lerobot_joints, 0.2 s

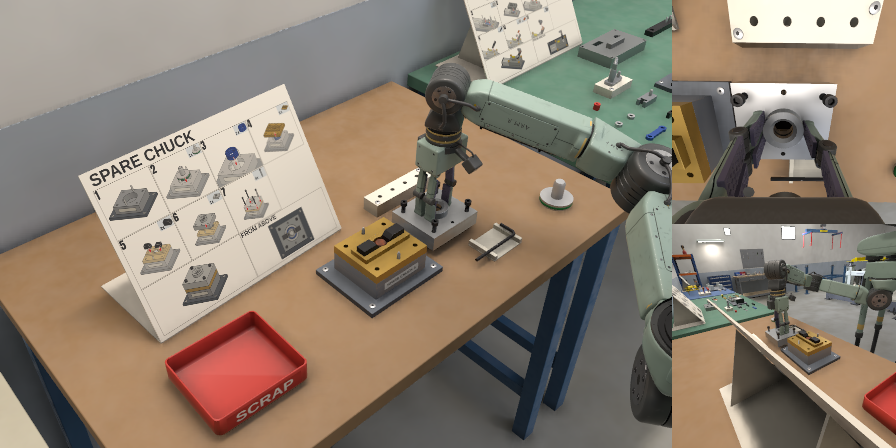R joints 55 103 -77 83 -78 104 -150, 770 -118 62, 0 0 -100, 1 -100 0, 48. Torso joints 566. Base. Camera 81 730 880, 59 -51 -63, -66 -75 -1
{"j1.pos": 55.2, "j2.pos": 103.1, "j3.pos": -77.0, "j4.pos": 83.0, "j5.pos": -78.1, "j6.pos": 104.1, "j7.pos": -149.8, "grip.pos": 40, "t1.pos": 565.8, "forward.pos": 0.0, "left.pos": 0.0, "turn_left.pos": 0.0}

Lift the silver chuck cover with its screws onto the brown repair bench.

{"j1.pos": 55.7, "j2.pos": 102.2, "j3.pos": -77.6, "j4.pos": 84.1, "j5.pos": -78.7, "j6.pos": 103.3, "j7.pos": -149.5, "grip.pos": 32, "t1.pos": 566.1, "forward.pos": 0.1, "left.pos": -0.1, "turn_left.pos": 0.0}
